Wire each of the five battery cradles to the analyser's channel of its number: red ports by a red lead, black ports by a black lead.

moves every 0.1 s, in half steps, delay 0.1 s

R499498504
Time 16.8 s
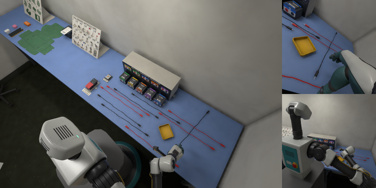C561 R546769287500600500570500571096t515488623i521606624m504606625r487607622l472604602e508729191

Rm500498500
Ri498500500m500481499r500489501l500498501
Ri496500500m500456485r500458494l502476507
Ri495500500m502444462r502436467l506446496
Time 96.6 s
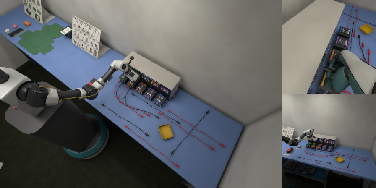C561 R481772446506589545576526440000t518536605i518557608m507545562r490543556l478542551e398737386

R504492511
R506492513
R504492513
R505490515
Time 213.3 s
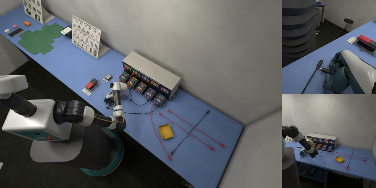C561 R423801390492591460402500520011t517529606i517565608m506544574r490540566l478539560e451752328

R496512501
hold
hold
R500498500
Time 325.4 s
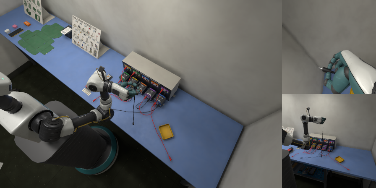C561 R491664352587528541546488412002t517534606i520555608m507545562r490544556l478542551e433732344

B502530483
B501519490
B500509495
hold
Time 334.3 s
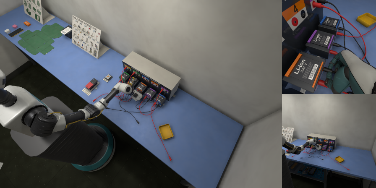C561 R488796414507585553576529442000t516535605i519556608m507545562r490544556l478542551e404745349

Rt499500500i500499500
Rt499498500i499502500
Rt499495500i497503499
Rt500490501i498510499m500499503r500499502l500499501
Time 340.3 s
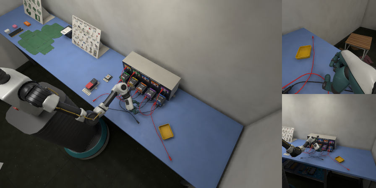C561 R489774366564577495486506401013t517527606i517567607m507544574r490540566l478539559e404745340

R484564426490528523500
R477572457501530529500
R478566484509532528500
R488552500512530522500
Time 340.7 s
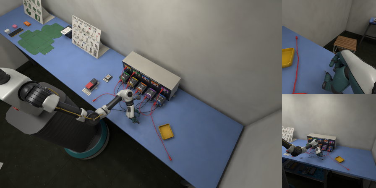C561 R486788352548586481466499406013t517527606i517567607m507544574r490540566l478539559e406743339

R496538501511524518500
R498520502
R498504500503504505500
R496496499
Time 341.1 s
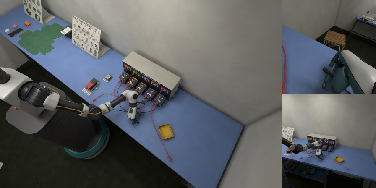C561 R485796352536591481453500412013t517527606i517567607m507544574r490540566l478539559e409741349

hold
hold
R497512493500506498500
R498528487500510498500
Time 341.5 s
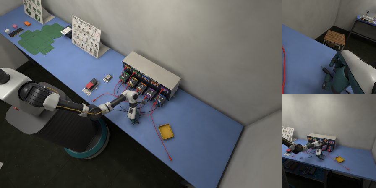C561 R485796352535592481453500412013t517527606i517567607m507544574r490540566l478539559e409741349

R498534489
R497528495498504500500
R496514499
hold
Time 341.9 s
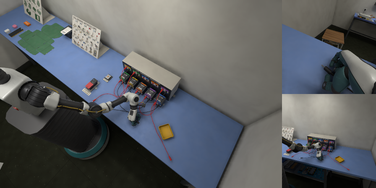C561 R485803350535591478448499415013t517527606i517567607m507544574r490540566l478539559e409741354

hold
hold
Rt500504500i500495500
hold
Rt500504500
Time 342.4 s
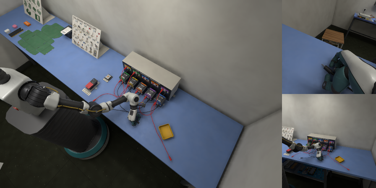C561 R485803350535591478448500414009t517530606i518564608m507544574r490540566l478539559e409741354

Ri500495500
Rt500502500i500495500
Rt500498500i501495500
Rt500496500i501495500
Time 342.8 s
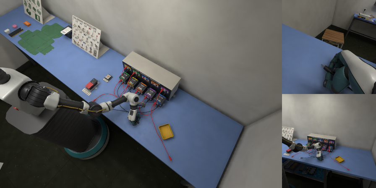C561 R485803350535591478448500414005t517532606i518559608m507544574r490540566l478539559e409741354

Rt501502499i501497499
Rt501511496i501492495m500500498r500500498l501500498
Rt502518492i503488491m500500497r500500497
R496488497500498500500t502516492i503486491m500500497l501501497
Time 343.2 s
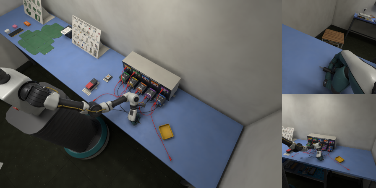C561 R485803350535591478448500414002t518533605i519556607m507544573r490540565l479539558e409741354

R499472496498496500500t502516493i503485491m500500497r500500497
R505452483494492497500m500500497r500500497l501500498
R516436464487490494500t502515492i504484490m500500497l500500498
R531418461486488489500m500500497r500500497l500500498
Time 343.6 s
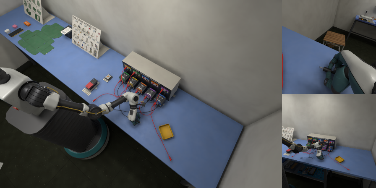C561 R486797348537590477452498412000t517535606i519556608m507544569r490540561l479540555e409741350

R544404479491484484500
R550404519499476482500m500500497r500501497l500501498
R544418561507468485500
R542430586510460488500m500500497l500501498
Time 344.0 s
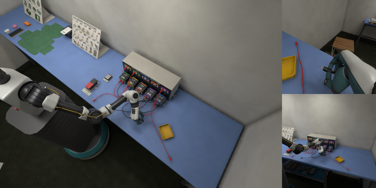C561 R496779347549585479464498407000t517535606i519556608m507544566r491541558l479540553e412738341

R547430589509454485500m500501498r499501498
R546434571504458487500
R545438546498466487500
R531454522498478489500
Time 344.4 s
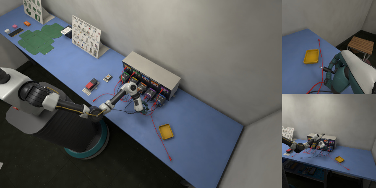C561 R507764365560580501495504400001t517535606i519556608m507545563r490542556l478541551e414736344

R515474509r500502499l500501499
R502490502498496498500
R496496499
hold
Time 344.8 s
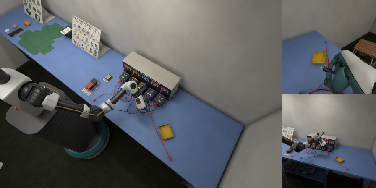C561 R510761366562578503500503400001t517535606i519556608m507545563r490543555l478542550e415735344

hold
hold
B500499504
B499494518
B499487536
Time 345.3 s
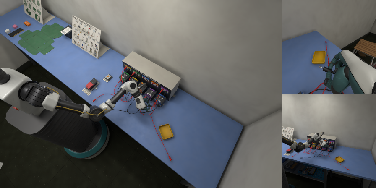C561 R510761369562578504502503400001t517535606i519556608m507545563r490543555l478542550e416735345

B498482549
B498481552
B499484544
B500490528
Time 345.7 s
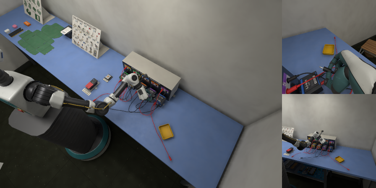C561 R515762393561578512516503401001t517535606i519556608m507545563r490543555l478542550e424735357

hold
hold
hold
R498496498502500500500
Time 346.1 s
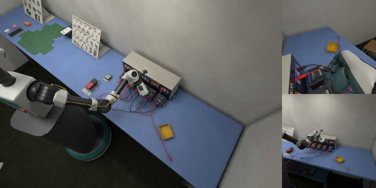C561 R514761397561578513518503402001t517535606i519556608m507545563r490543555l478542550e425735358

hold
hold
hold
hold
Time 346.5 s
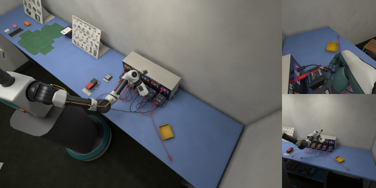C561 R515762396561578514517504402001t517535606i519556608m507545563r490543555l478542550e425735358

hold
hold
hold
hold
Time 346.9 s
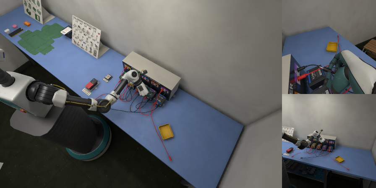C561 R514761396561578514518504402001t517535606i519556608m507545563r490543555l478542550e425735358

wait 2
R499502506499488508500
R500508514495474515500
R499512518494462521500
R500516524494454525500
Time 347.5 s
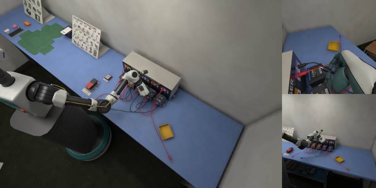C561 R514763398553583519529503404001t517535606i519556608m507545563r490543555l478542550e426734356

R501518527494448525500
R503518531496448524500
R509516532499448520500
R515516531503452517500
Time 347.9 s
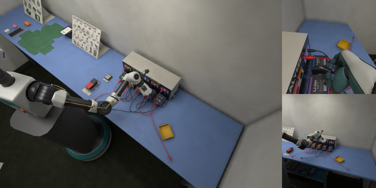C561 R514768404532590529556507417001t517535606i519556608m507545563r490543555l478542550e428732353

R517514529506462511500
R516510525509474508500
R509504516508486503500
hold
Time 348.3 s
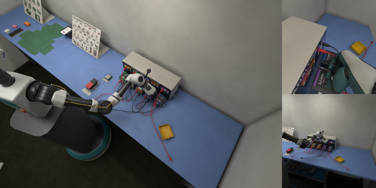C561 R518772411513591540576516437001t517535606i519556608m507545563r490543555l478542550e430729354

hold
hold
hold
hold
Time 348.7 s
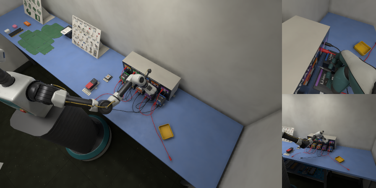C561 R518772411513591540577517438001t517535606i519556608m507545563r490543555l478542550e430729354

hold
R504500503497496504500
R508502510493492507500
R510502514
R506500513498496502500
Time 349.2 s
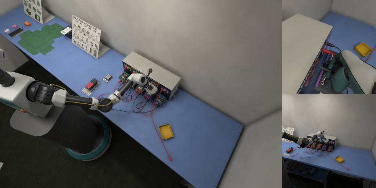C561 R519772412509592538578517440001t517535606i519556608m507545563r490543555l478542550e430729357

R505498509
R503494507
R501494504
hold
